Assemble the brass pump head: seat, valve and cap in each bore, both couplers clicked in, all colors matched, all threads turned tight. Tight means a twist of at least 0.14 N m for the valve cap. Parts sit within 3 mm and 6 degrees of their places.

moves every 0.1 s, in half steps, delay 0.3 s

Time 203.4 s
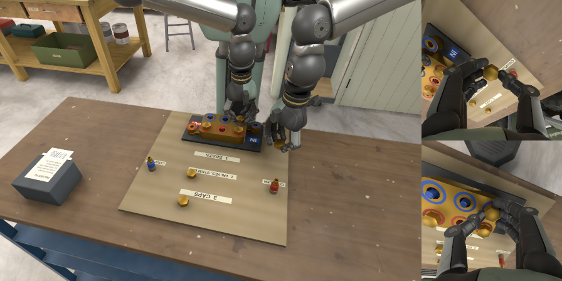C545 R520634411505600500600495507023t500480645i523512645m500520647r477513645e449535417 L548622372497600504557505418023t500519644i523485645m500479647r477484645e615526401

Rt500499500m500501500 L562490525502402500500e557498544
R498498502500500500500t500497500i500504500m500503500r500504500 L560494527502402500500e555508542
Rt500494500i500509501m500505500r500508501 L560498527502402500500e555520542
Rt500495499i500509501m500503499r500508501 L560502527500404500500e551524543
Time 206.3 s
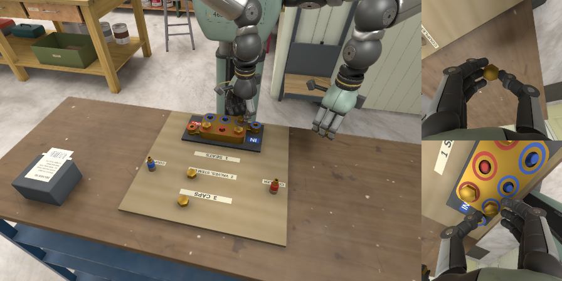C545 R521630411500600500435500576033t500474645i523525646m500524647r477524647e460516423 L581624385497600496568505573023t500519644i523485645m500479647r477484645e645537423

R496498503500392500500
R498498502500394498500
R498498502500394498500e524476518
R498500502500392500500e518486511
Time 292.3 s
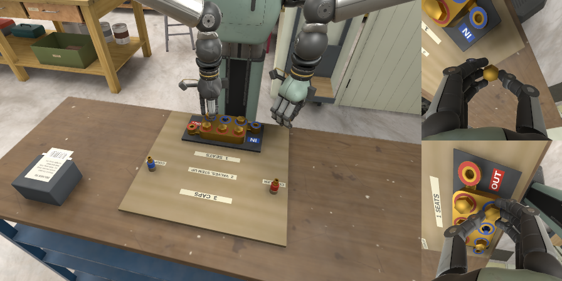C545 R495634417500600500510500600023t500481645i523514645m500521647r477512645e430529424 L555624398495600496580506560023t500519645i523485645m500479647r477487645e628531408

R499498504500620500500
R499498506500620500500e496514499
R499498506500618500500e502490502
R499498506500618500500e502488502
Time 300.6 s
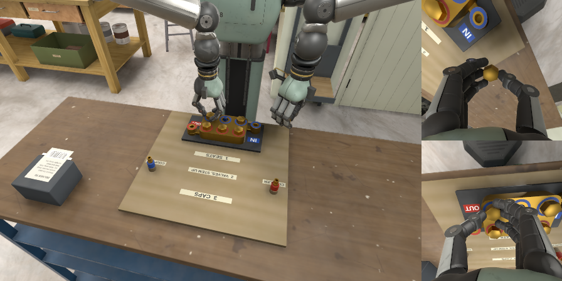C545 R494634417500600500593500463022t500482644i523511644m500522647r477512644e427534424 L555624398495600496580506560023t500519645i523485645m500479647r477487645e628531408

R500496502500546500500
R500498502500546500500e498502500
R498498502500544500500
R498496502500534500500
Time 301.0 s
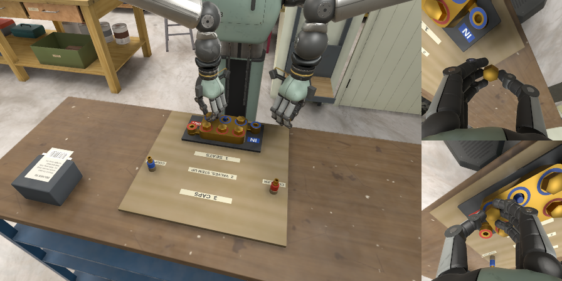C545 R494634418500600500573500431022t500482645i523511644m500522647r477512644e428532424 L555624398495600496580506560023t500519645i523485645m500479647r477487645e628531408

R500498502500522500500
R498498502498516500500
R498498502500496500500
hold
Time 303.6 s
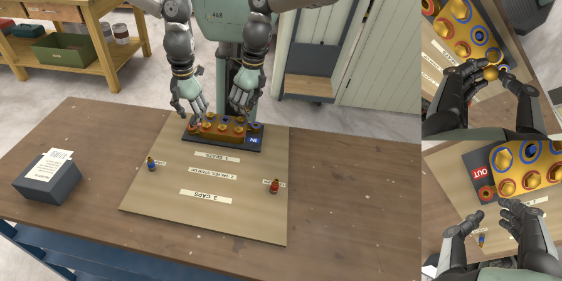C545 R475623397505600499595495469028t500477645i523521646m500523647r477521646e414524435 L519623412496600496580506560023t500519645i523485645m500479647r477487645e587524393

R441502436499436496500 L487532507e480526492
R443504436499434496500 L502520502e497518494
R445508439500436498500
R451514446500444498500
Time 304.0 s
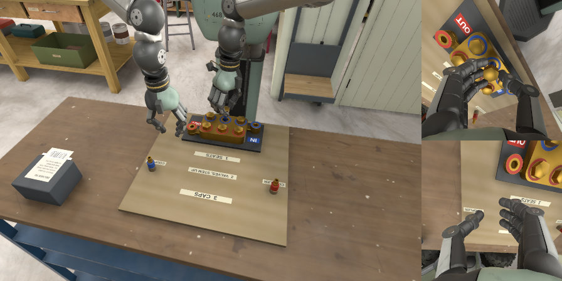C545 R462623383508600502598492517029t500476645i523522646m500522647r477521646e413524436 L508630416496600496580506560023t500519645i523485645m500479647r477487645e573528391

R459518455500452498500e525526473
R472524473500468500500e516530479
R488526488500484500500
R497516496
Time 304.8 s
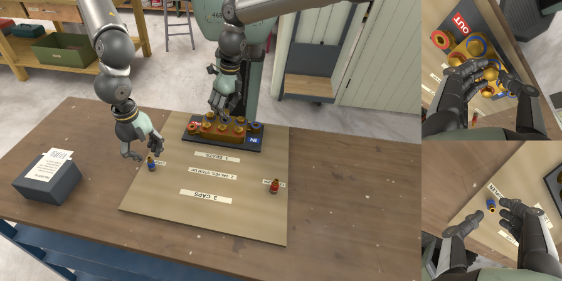C545 R449630369509599507578489561029t500476645i523522646m500522647r477521646e419529430 L509630416495600496580506560023t500519645i523485645m500479647r477487645e573528391

hold
hold
R503498504 L502500502
R505498503 L504500501
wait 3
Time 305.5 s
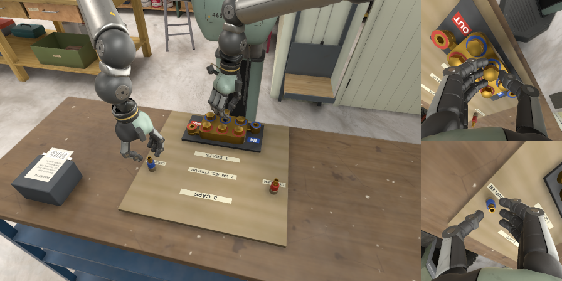C545 R449630369508599507578489561029t500476645i523522646m500522647r477521646e419529430 L509631416495600496580506560023t500519645i523485645m500479647r477487645e574528391

R504512501 L502508502
R506526499 L504518501
R506530499 L504518501
R504526501 L502514502
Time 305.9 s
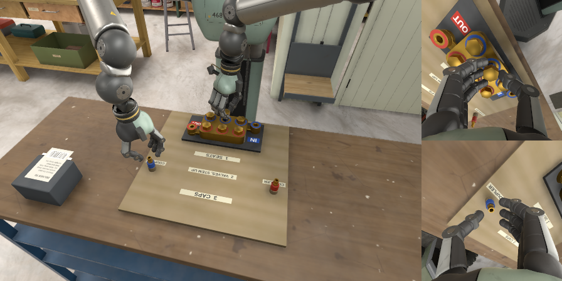C545 R449630369508599506578489561029t500476645i523522646m500522647r477521646e419529430 L509631416495600496580506560023t500519645i523485645m500479647r477487645e574529391

R502516502 L500506502
R500508502
R501502504e499514496 Li500501500m500511497
hold
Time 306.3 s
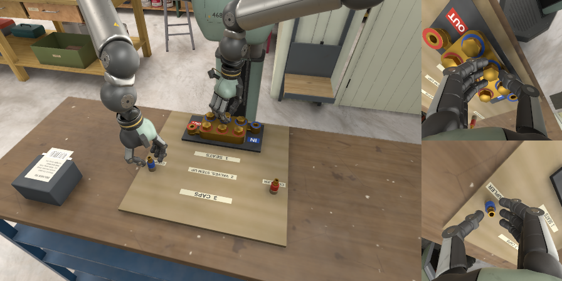C545 R450637369508599507578489561029t500476645i523522646m500522647r477521646e420533428 L509635415495600496580506560023t500519645i523485645m500478647r477487645e573531390

hold
hold
hold
L500498502500526500500
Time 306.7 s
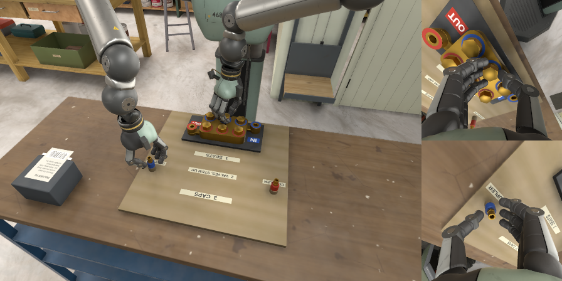C545 R450638369508599507578489561029t500476645i523522646m500522647r477521646e419534428 L509635415495600496580506560023t500519644i523486645m500478647r477487645e573531390

L500498500500556500500
L500498500498584500500e509492502
L500498500498602500500
R500498502 L500498500498612498500e503488504
L500498500498614498500
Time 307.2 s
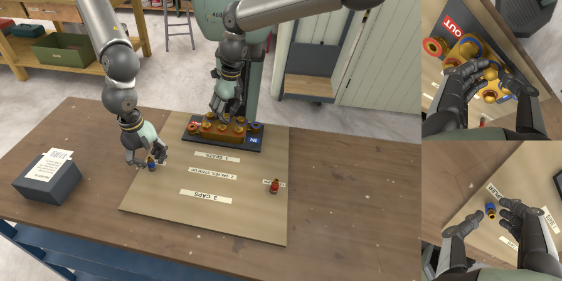C545 R450638369508599507578489561029t500476645i523522646m500522647r477521646e419534428 L509635415494600498593506536023t500519645i523486645m500479647r477487645e574530391

L500498500498614500500e495482507
L500498500498614500500
L500498502498614498500
L498498502498616498500e479480508
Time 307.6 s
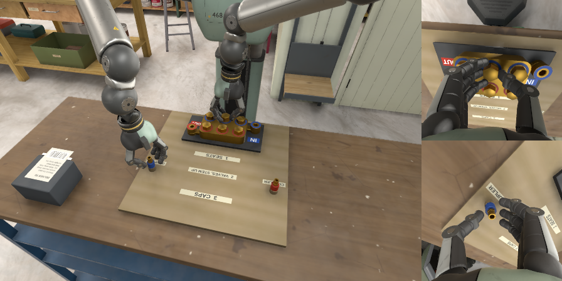C545 R450638369508599507578489561029t500476645i523522646m500522647r477521646e419534428 L509635415495600502589505455023t500519645i523486645m500479647r477487645e574527392

L498500502498616500500
L500498502498614500500e476478511
L500498502498616498500
L498500502498614498500
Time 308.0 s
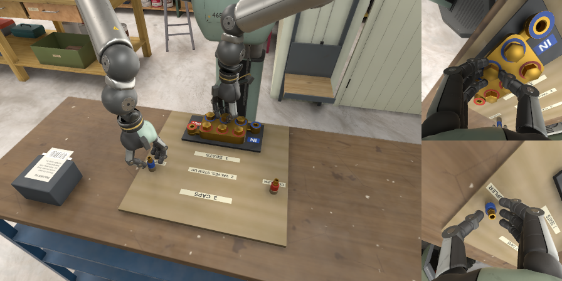C545 R450638369508599507578489561029t500476645i523522646m500522647r477521646e419534428 L509635415498600505525505403023t500519645i523486645m500479647r477487645e570523393

L498498502498614500500e472478516
L500498502498614500500
L500498502498614500500
L498498502498614500500e473474519
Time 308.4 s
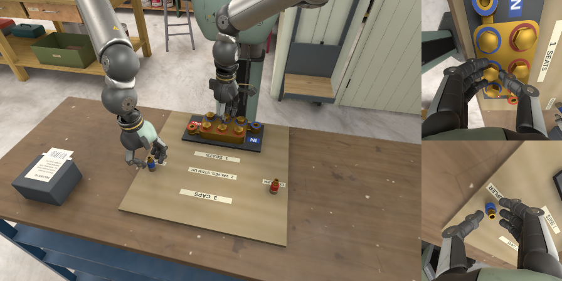C545 R450638369508599507578489561029t500476645i523522646m500522647r477521646e419534428 L508635415503600504443505418023t500520645i523486645m500479647r477487645e564518396

L499500504498614500500
L499498504498616500500
L501498504498614500500
L501500504498614500500e483478518
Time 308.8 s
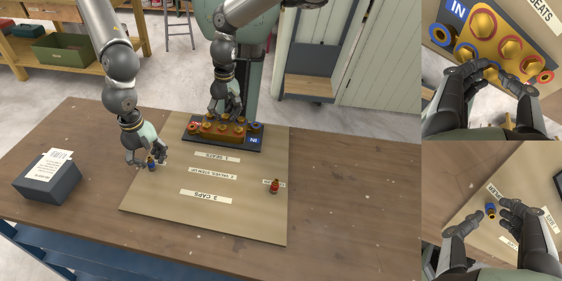C545 R450638369508599507578489561029t500476645i523522646m500522647r477521646e419534428 L508635415505600500401505489023t500519645i523486645m500479647r477487645e559512400

L501498504498616500500t500494498r500501500
L501498504498612500500
L500498502498606500500e496484513
L500500502498594500500t500495499m500508497
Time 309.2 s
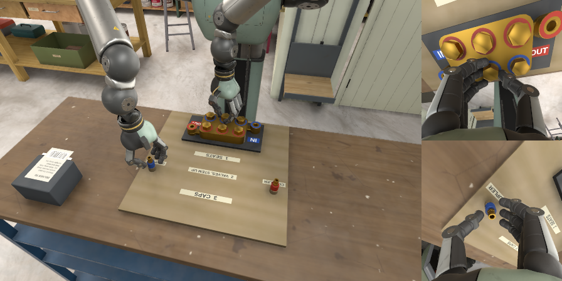C545 R450638369508599507578489561029t500476645i523522646m500522647r477521646e419534428 L509635415504600496427505569023t500519645i523486645m500479647r477487645e555507404

L500498500498558500500t500498500m500503499
L498498500500520500500t500501500m500499500r500499500
Li500499500
Lt500501499i500498500m500499500r500498500
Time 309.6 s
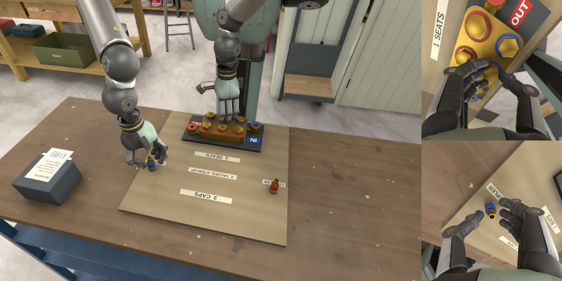C545 R450638369508599507578489561029t500476645i523522646m500522647r477521646e419534428 L509635415500600494491506599023t500519645i523486645m500479647r477488645e555504407

Lm500499500r500498500
Lt500503500i500496500m500497500r500496500
Lt500505500i500493501m500495500r500491501
Lt500505500i500493501m500497500r500491501
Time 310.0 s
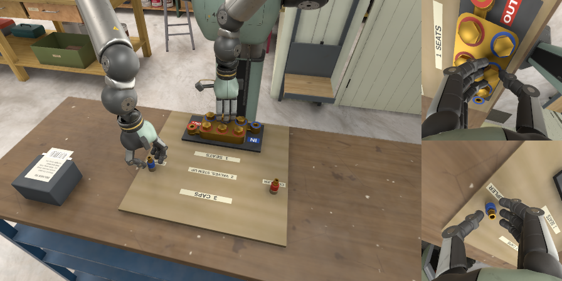C545 R450638369508599507578489561029t500476645i523522646m500522647r477521646e419534428 L508635415500600494495506600026t500521645i523485645m500478647r477487645e555504406

Lt500503500i500494501m500499500r500493501
L502498502500496500500m500501500
L506488499500468500500r500498500
L506480499500436502500e516496499
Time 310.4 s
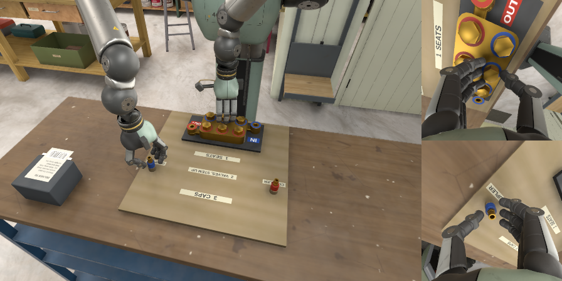C545 R450638369508599507578489561029t500476645i523522646m500522647r477521646e419534428 L509635415500600494495506600034t500525645i523479646m500474647r477479646e555504406

L504482501502414502500r500499500e517502495
L504490501504398501500e516512487
L502496500505392503500e519520480
L502500500505390503500
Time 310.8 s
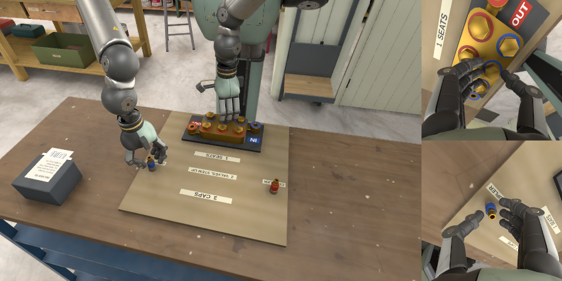C545 R450638369508599507578489561029t500476645i523522646m500522647r477521646e419534428 L509632415501600494463506593034t500526645i523476646m500475647r477476646e557504406

L502500500503390504500
L502498502501390504500e521522482
L502498502501392504500
L501498504501390504500e518520486
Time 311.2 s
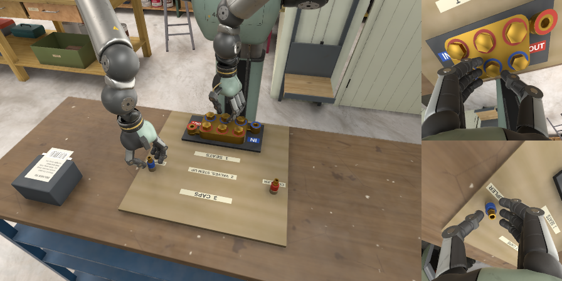C545 R450638369508599507578489561029t500476645i523522646m500522647r477521646e419534428 L509632415502600499407502538034t500526645i523476646m500475647r477476646e562508402

L502500502500388502500
L500500502500390502500e512518488
L500498500502392502500
L502498502502390502500
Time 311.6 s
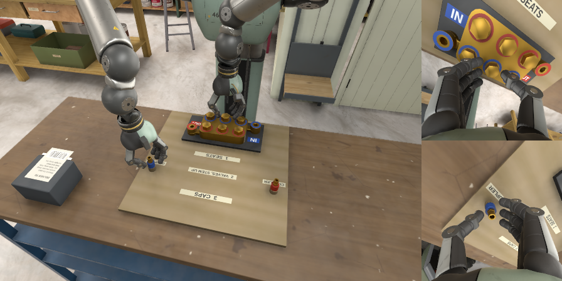C545 R450638369508599507578489561029t500476645i523522646m500522647r477521646e419535428 L509632415500600499410500457034t500526645i523476646m500475647r477476646e566513399

L502498502502390500500e506518491
L503500504502390500500
L500500502500392500500
L502500502502390500500e506518491
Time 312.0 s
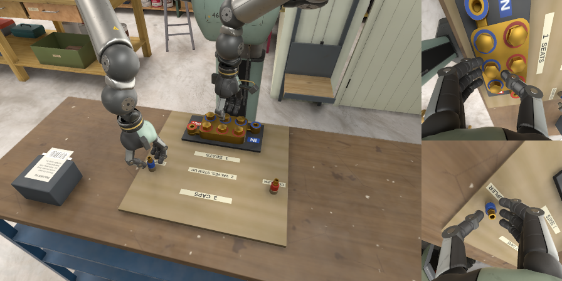C545 R450638369508599507578489561029t500476645i523522646m500522647r477521646e419534428 L509632415499600500470499405034t500526645i523476646m500475647r477476646e568517396

L500498502502390502500
L500500502500392502500
L502512502500404500500e500524490
L502520502502422500500t500498500i500501500m500503499r500501500e498526490
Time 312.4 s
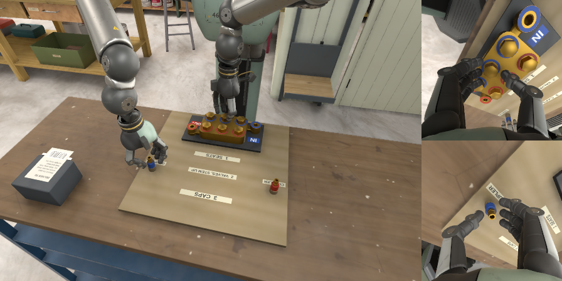C545 R450638369508599507578489561029t500476645i523522646m500522647r477521646e419534428 L509632415500600500549500413034t500526645i523476646m500475647r477476646e570520394

L502516502502454500500t500495500i500504500m500506499r500504500e499518494
hold
L500500502498498500500t500495500i500504500m500501500r500504500
Lt500495500i500504500m500499500r500504500
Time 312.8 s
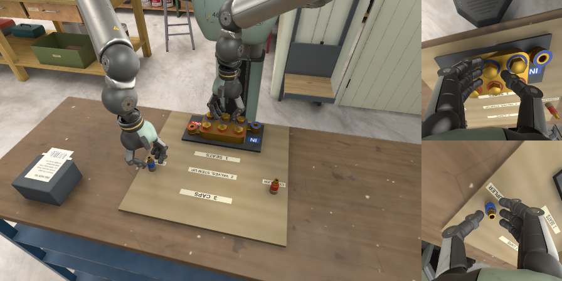C545 R450638369508599507578489561029t500476645i523522646m500522647r477521646e419534428 L509635415500600500592500461032t500525645i523477646m500476647r477476646e569525393

L502498502t500499500i500499500m500501500r500499500
L502498502t500497499i500501500m500503500r500501500
Lt500494498i500501500m500505499r500501500
L502498502500504500500t500493497i500503499m500506498r500503499
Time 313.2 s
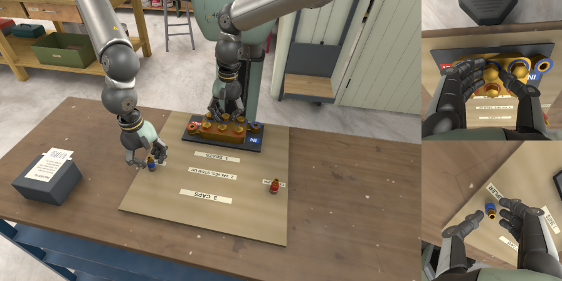C545 R450638369508599507578489561029t500476645i523522646m500522647r477521646e419534428 L509635415500600499593500463026t500520645i523481646m500477647r477481646e569525393

L502498502500526500500t500492497i500504499m500507498r500504499
L502498502500552500500t500493498
L502498502498580500500t500494498m500508498
L502498502498600500500e493482507
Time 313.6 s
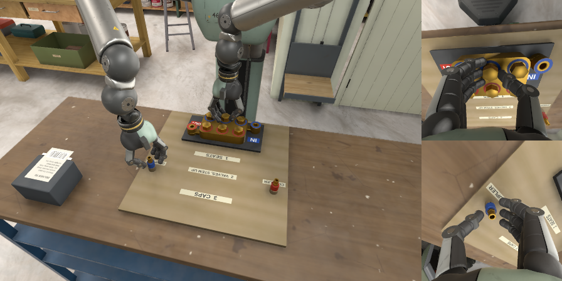C545 R450638369508599507578489561029t500476645i523522646m500522647r477521646e419534428 L509635415500600499592500460023t500518644i523482646m500477647r477482646e569525393

L502498502498610498500i500501500r500501500
L500498502498612498500m500509498
L500498502498612498500e488480511
L503498504498610500500
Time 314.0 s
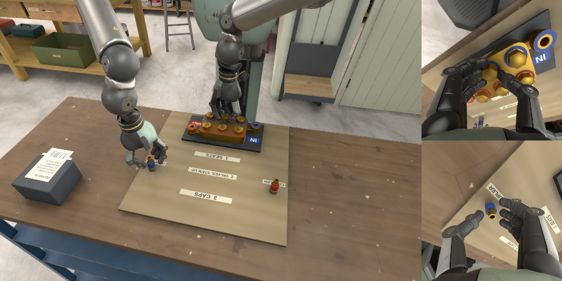C545 R450638369508599507578489561029t500476645i523522646m500522647r477521646e419534428 L509635414499600499551500414023t500517644i523485645m500477647r477484645e568521394

L503498504498612500500
L503498504498612498500e488482511
L503498504498610498500
L503498504498612498500e486478513
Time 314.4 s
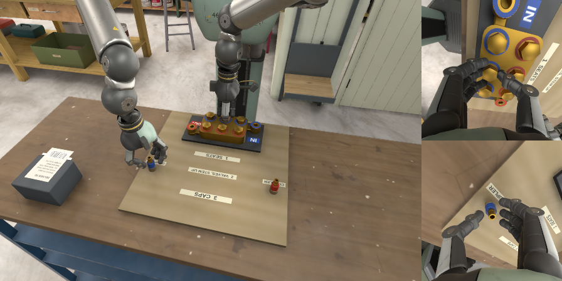C545 R450638369508599507578489561029t500476645i523522646m500522647r477521646e419534428 L509635414499600499469499405023t500518644i523485645m500478647r477485645e566518396

L503498504498612498500
L505498503498610500500
L505498503498612500500e492482512
L505498503498612500500
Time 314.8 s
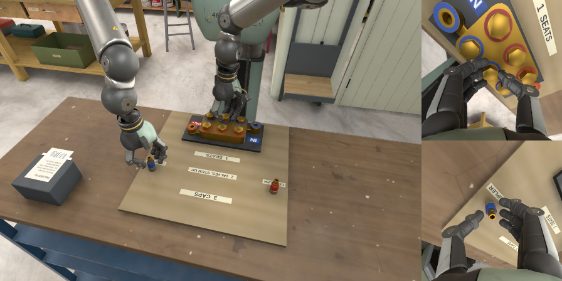C545 R450638369508599507578489561029t500476645i523522646m500522647r477521646e419534428 L509635415500600499409499460023t500519644i523485645m500478647r477485645e563513399

L505498503498612498500t500492497m500506498
L505498503498612498500e487482515
L504498501498612500500
L506498501498610500500
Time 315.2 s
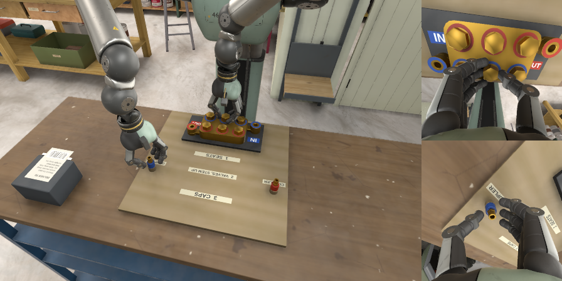C545 R450638369508599507578489561029t500476645i523522646m500522647r477521646e419534428 L509635415499600500408499540023t500519644i523485645m500479647r477485645e561509401

L506498501498606500500t500492498m500507498e487482515
L506498501498592498500t500494498m500505499
L504498499498556498500t500498500m500502500
L504498497500520500500t500501500m500499500
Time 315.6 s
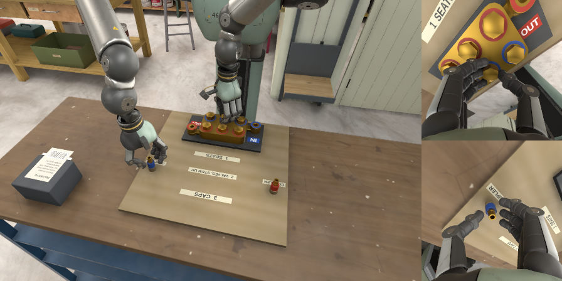C545 R450638369508599507578489561029t500476645i523522646m500522647r477521646e419534428 L509635415499600500468500595023t500519644i523485645m500478647r477485645e558505405

Li500499500r500499500
Lt500501499i500498500r500498500
Lt500500499m500498500
Lt500502499i500496500m500496500r500496500
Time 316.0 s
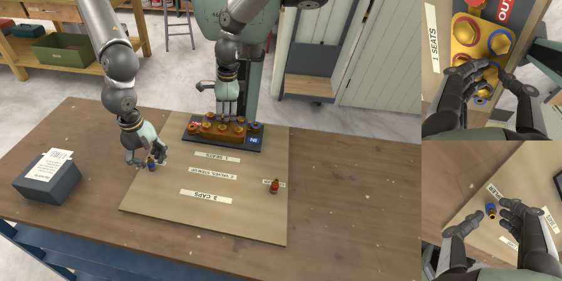C545 R450638369508599507578489561029t500476645i523522646m500522647r477521646e419534428 L509635415500600500502500600025t500520645i523485645m500478647r477485645e557504406

Lt500503500i500496500r500496500
Lt500503500m500498500
L502496502500494500500i500498500m500501500r500498500
L500488500500468500500i500497501r500497501
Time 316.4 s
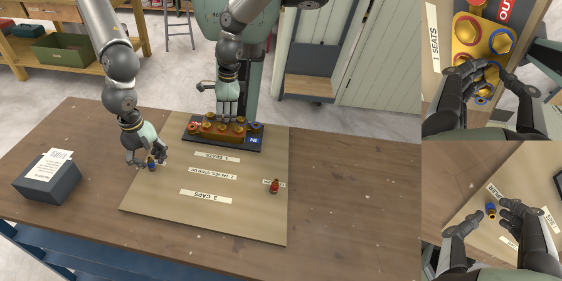C545 R450638369508599507578489561029t500476645i523522646m500522647r477521646e419534428 L509635415500600500502500600030t500523644i523483645m500475647r477482645e557504406

L500480500500438500500t500501500i500496501r500496501
L500482500500412502500i500496501e519504494
L502490502502398502500t500501500e517510491
L500496502502392502500
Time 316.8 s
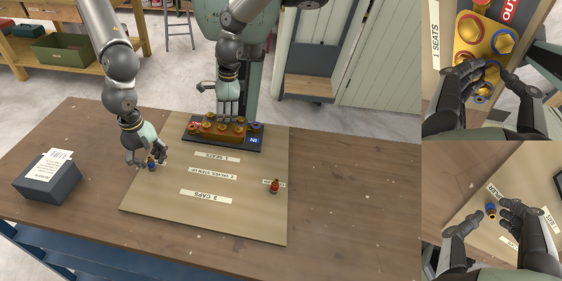C545 R450638369508599507578489561029t500476645i523522646m500522647r477521646e419534428 L509634414500600500485500599032t500525645i523479646m500475647r477479646e559504406

L500498502502392500500r500499500
L502500502502392500500i500499500
L502500502500390500500e509518486
L502498502500390500500
